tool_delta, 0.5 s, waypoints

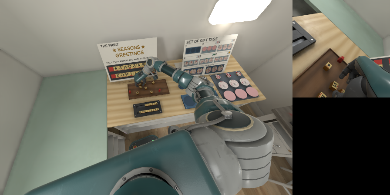R -48 670 432, 1 100 -1, -95 1 -31, 17, tips 15 24 124, 15 70 125, 6 43 74, -10 40 66, -22 39 60. Base. Head -20 64. Camera 1520, 0 90 43, 100 0 0

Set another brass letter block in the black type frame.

R500500512500500502492t500505500i500493500m500500500r500500499l500500500 B499499500 E501499
